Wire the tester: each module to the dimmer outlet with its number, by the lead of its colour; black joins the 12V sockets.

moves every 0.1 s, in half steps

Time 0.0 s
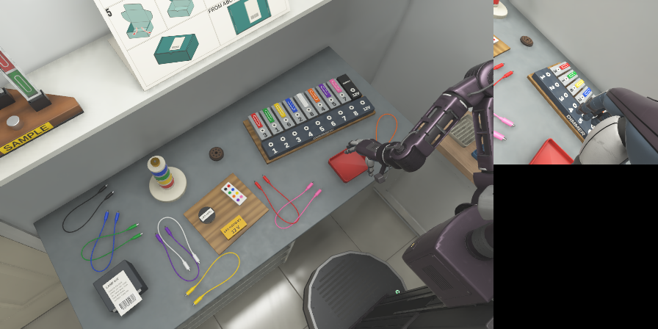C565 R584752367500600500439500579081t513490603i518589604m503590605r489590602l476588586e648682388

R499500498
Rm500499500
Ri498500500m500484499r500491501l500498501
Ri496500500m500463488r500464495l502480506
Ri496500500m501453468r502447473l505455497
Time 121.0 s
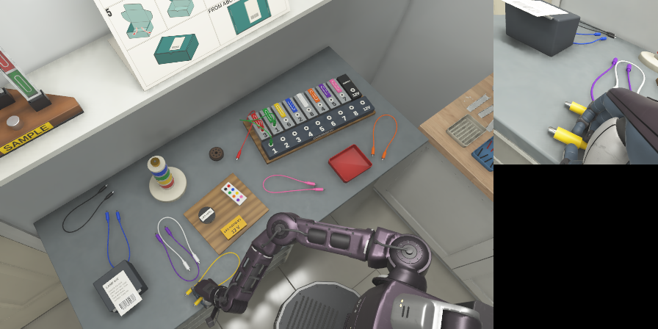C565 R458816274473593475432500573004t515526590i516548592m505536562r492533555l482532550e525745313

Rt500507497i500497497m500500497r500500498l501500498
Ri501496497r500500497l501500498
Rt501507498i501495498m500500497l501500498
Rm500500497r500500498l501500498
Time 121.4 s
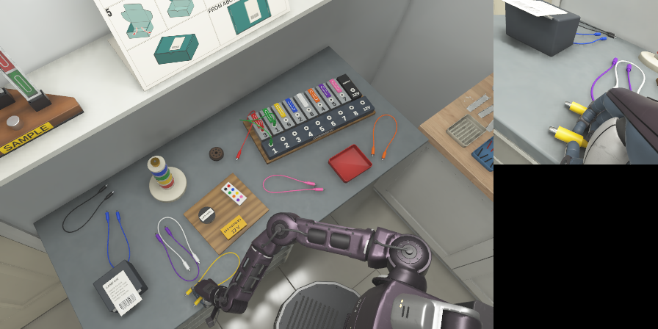C565 R458816274473593475432500573002t515529589i516548591m505536559r492533552l483533548e525745313

R501494497i501494498r500500498l500500498
R501490497m500500497r500500498l500500498
R500484500i501493497r500500498l500500498
R500484500
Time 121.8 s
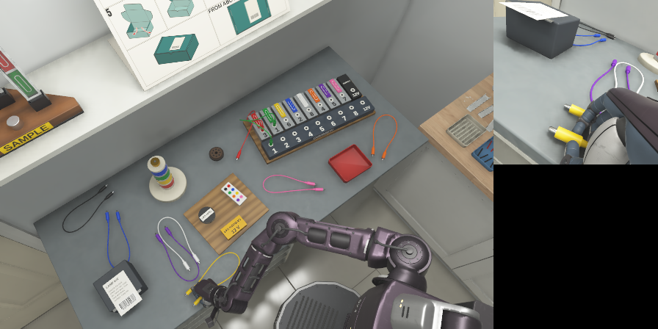C565 R458814274473593475432500573001t515529590i516548592m505536555r492533550l482533545e525744313

Rm500500498r500501498l500501498
R501494497
hold
Rm500501499r500501499l500501499
hold
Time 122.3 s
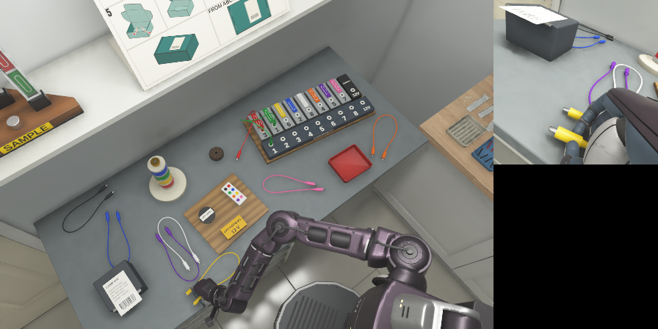C565 R458813274473593475432500573001t515529590i515548592m505537553r492534548l482534543e525743314

R502492499t501512494i502488493m500501500r500501500l500501500
R503474501503498498500t503520488i505481486m500500501
R504442507506494494500t504524484i505478482
R504406511510490489500t504525483i504478482m501500500r499501499e489426525
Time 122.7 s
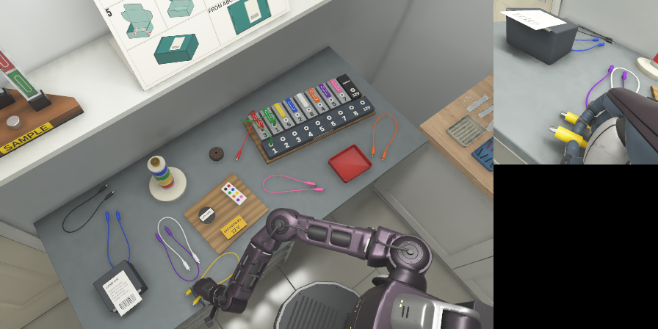C565 R458811274474593475431500573001t515529590i516547591m505537554r492535548l482535543e525740316

R505378516514488487500e492404530
R504360519517486485500m500501499l500500499e494388525
R508356525520484483500i506477481
R510356536519484482500e509372520
